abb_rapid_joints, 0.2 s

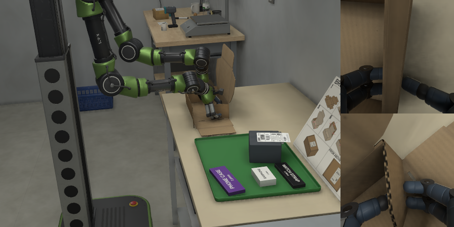R joints -11 0 87 36 -38 108, 585 -95 829, 45 -4 -89, -51 -83 -22, 0, tips 0 1 127, 12 16 129, -12 18 126. L joints -18 16 74 -32 -97 -73, 555 110 830, 7 -14 -99, 0 99 -14, 14, tips 0 13 127, 12 -17 129, -12 -17 129. Torso joints 702. Base. Camera 210 -1882 1589, 8 92 -38, 99 -11 -5
T_ROB_R: MoveAbsJ [-11.4,0.1,86.7,36.4,-38.1,107.6], vmax, fine, tool0;
T_ROB_R: g_MoveTo 0.0;
T_ROB_R: Set_thumb [0.0,0.6,126.7];
T_ROB_R: Set_index [11.5,16.2,128.5];
T_ROB_R: Set_middle [-11.5,17.9,126.4];
T_ROB_L: MoveAbsJ [-18.1,16.4,74.1,-31.7,-96.9,-72.5], vmax, fine, tool0;
T_ROB_L: g_MoveTo 13.5;
T_ROB_L: Set_thumb [0.0,13.4,126.7];
T_ROB_L: Set_index [11.5,-17.3,128.7];
T_ROB_L: Set_middle [-11.5,-17.2,128.5];
Set_torso [701.5];
Set_base [0.0,0.0,0.0];

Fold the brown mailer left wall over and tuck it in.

T_ROB_R: MoveAbsJ [-11.0,-0.3,83.4,42.9,-34.7,101.6], vmax, fine, tool0;
T_ROB_R: Set_thumb [0.0,11.9,118.6];
T_ROB_R: Set_index [11.5,9.1,125.9];
T_ROB_R: Set_middle [-11.5,7.9,125.2];
T_ROB_L: MoveAbsJ [-18.1,16.7,74.1,-31.8,-97.2,-72.6], vmax, fine, tool0;
T_ROB_L: g_MoveTo 0.0;
T_ROB_L: Set_thumb [0.0,6.1,123.2];
T_ROB_L: Set_index [11.5,-10.5,127.2];
T_ROB_L: Set_middle [-11.5,-11.4,127.0];
Set_torso [700.2];
